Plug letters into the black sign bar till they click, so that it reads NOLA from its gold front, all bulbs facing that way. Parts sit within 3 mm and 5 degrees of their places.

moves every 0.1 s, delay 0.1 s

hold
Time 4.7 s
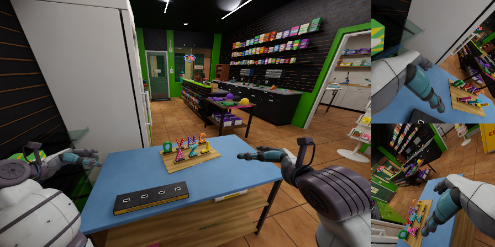C525 R566577346445538574583519552119t521486652i530630654m506630655e614642231 L393595361570548552566484426119t521513652i530370654m506370654e437652274 E509524

hold
Li501500500m501500500
Li503500500m502500500
Lm503500500
Li503499500
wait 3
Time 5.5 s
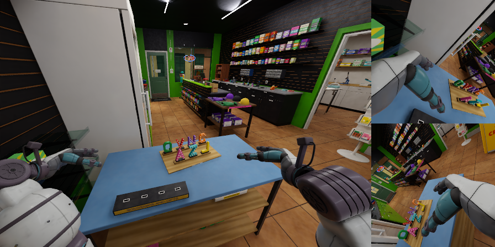C525 R566577347445538574583519552119t521486652i530630654m506630655e614642231 L393595361570548552566484426119t521514652i534370654m509370654e437652274 E509524

hold
B500499501
B501497502
B503494505
B505491507
B506488510
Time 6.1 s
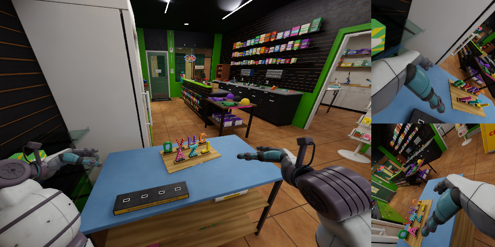C525 R566577347445538574583519552119t521486652i530630654m506630655e615642232 L394596361570548552566484426119t521514652i534370654m509370654e438652275 E509524

B508486512
B509483514
B510480516
B511477519
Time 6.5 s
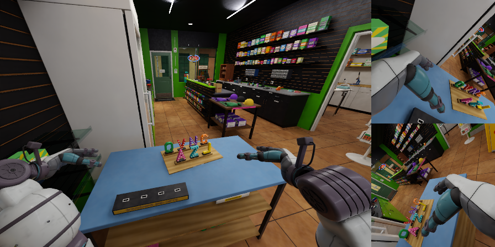C525 R566577347445538574583519552119t521486652i530630654m506630655e615642232 L394596361570548552566484426119t521514652i534370654m509370654e438652274 E509524

B513474521
B515472523
B516470525
B517469527
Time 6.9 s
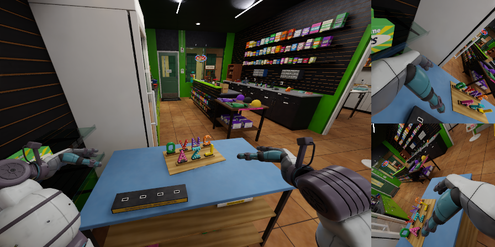C525 R566577347445538574583519552119t521486652i530630654m506630655e615642233 L393595361570548552566484426119t521514652i534370654m509370654e438652275 E509524

B518467528
B519465529
B520463531
B520461532
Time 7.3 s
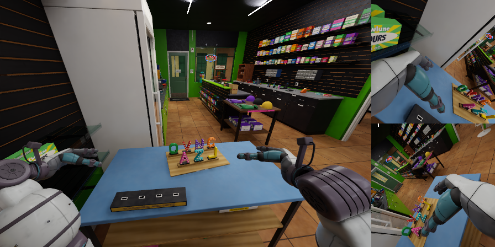C525 R566577347445538574583519552119t521486652i530630654m506630655e616642233 L393596361570548552566484426119t521514652i534370654m509370654e438652275 E509524

B521460533
B521459534
B522459535
B523458535
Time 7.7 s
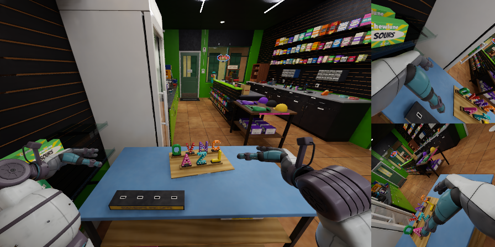C525 R566577347445538574583519552119t521486652i530630654m506630655e616642234 L393595361570548552566484426119t521514652i534370654m509370654e438652275 E509524

B523458535
B523458535
B522458535
B522458535
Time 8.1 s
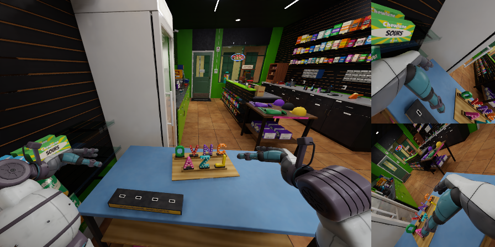C525 R566577347445538574583519552119t521486652i530630654m506630655e616641233 L393595361570548552566484426119t521514652i534370654m509370654e438652274 E509524

B522458535
B522459534
B522460533
B521462532
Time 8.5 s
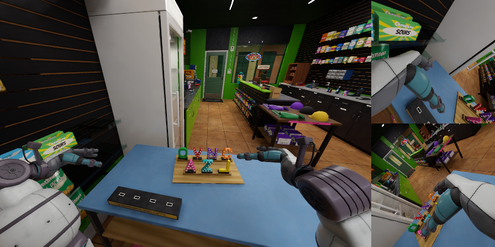C525 R566577347445538574583519552119t521486652i530630654m506630655e616641233 L393595361570548552566484426119t521514652i534370654m509370654e438652275 E509524

B520463531
B519464530
B518465529
B517467527
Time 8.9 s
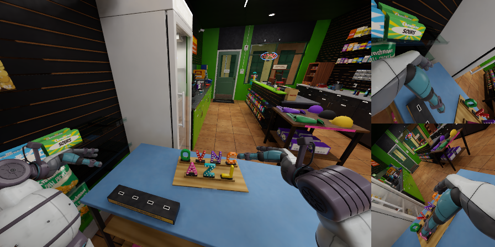C525 R566577347445538574583519552119t521486652i530630654m506630655e614641231 L393595361570548552566484426119t521514652i534370654m509370654e437652275 E509524

B516470525
B515472523
B513474522
B512477520
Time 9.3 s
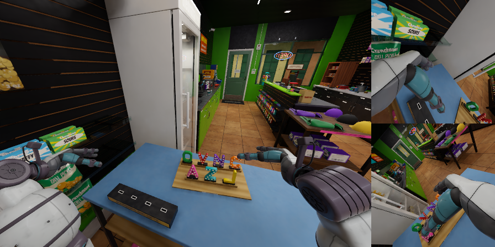C525 R566577346445538574583519552119t521486652i530630654m506630655e615641232 L393595361570548552566484426119t521514652i534370654m509370654e438652274 E509524

B511479517
B510482515
B508484513
B506487511
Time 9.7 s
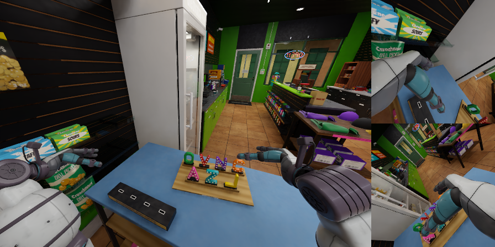C525 R566578346445538574583519552119t521486652i530630654m506630655e614641232 L393595361570548552566484426119t521514652i534370654m509370654e437652274 E509524

B504490508
B503494505
hold
hold
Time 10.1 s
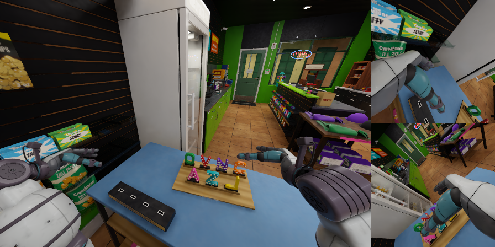C525 R566577347445538574583519552119t521486652i530630654m506630655e614642231 L393595361570548552566484426119t521514652i534370654m509370654e437652275 E509524

hold
hold
hold
hold
